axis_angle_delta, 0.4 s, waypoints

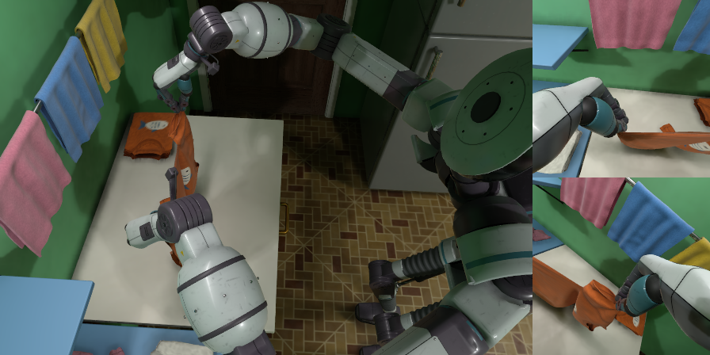R 828 -285 1181, 0 0 -100, 99 15 0, 0, tips 19 48 154, 27 61 154, 6 61 155. L 834 51 1089, -1 -50 -86, -91 -35 22, 0, tips 20 -50 154, 30 -61 154, 6 -63 156. Base. Camera 559 520 1963, 1 -59 -81, -100 -4 1

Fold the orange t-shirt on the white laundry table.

right position: -4.0 0.1 -3.6; rotation: 0.29 0.95 0.14 0.4; thumb: 0.5 3.0 -1.2; index: 0.2 -1.9 -0.8; middle: 0.1 -0.9 -0.5
left position: -4.0 0.0 -3.8; rotation: -0.13 0.85 -0.51 0.4; thumb: 0.2 -1.5 -0.5; index: -0.1 0.9 -0.4; middle: 0.1 0.7 -0.3
base: 0.0 0.0 0.0
